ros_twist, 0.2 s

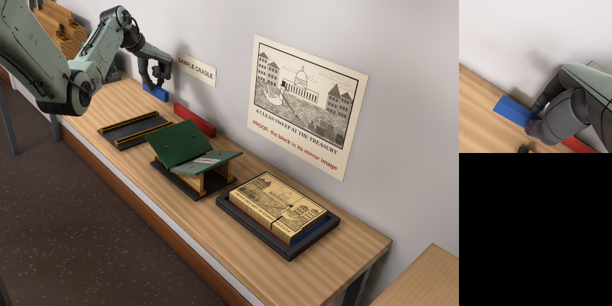R 759 69 89, 0 1 -100, 85 -53 0, 2, tips 19 41 148, 21 71 150, 8 53 80, -14 50 72. Base. Camera -346 -540 646, 80 25 -55, 32 -95 5

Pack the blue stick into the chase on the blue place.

twist: {linear: {x: -0.137, y: -0.203, z: 0.118}, angular: {x: -0.01, y: 0.01, z: -0.50}}
gripper: {position: 0.000}
thumb: {thumb_x: 0.000, thumb_y: 0.000, thumb_z: 0.000}
index: {index_x: 0.000, index_y: 0.000, index_z: 0.000}
middle: {middle_x: 0.000, middle_y: 0.000, middle_z: -0.006}
ring: {ring_x: 0.000, ring_y: 0.002, ring_z: -0.007}
cmd_vel: {linear: {x: 0.000, y: 0.000}, angular: {z: 0.00}}
